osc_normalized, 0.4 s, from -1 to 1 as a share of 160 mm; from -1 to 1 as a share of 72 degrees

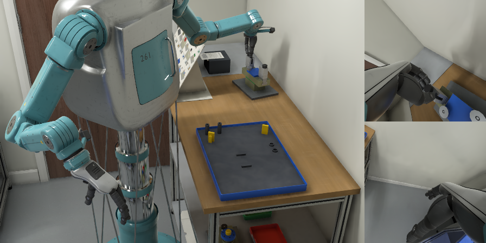R 287 -482 1093, 0 0 -100, 100 0 0, 96, tips 15 -12 123, 21 106 124, 4 106 125. L 124 784 1008, 1 0 -100, 58 -82 1, 26, tips 16 -26 124, 24 -67 125, 6 -67 125. Base. Camera 910 -1150 1888, -44 73 -52, 86 51 -1

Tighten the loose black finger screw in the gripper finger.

[0.000, 0.000, 0.000, 0.000, 0.000, 0.000, -1.00, 0.000, 0.000, 0.000, 0.000, 0.000, 0.000, 0.000, 0.000, 0.000, 0.001, 0.002, 0.005, 0.003, 0.007, 0.255, 0.46, 0.000, 0.000, 0.000, 0.000, 0.000, 0.000, 0.000, 0.000, 0.000, 0.000, 0.000, 0.000]
